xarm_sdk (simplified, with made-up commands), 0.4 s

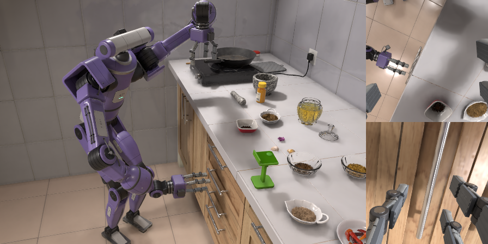R 598 55 682, 60 80 -5, 3 4 100, 55. L 424 242 1236, 0 0 -100, 0 100 0, 128. Camera 1377 -1047 1751, -56 68 -47, 77 64 0
right.set_servo_cartesian([598.1, 55.5, 681.6, 92.9, -0.3, 143.4])
right.set_gripper_position(368)
left.set_servo_cartesian([424.0, 241.7, 1235.7, 180.0, 0.0, -179.9])
left.set_gripper_position(850)

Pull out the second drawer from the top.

right.set_servo_cartesian([628.0, 92.6, 682.9, 93.1, -0.2, 143.3])
right.set_gripper_position(242)
left.set_servo_cartesian([424.2, 241.9, 1235.6, 180.0, 0.0, -180.0])
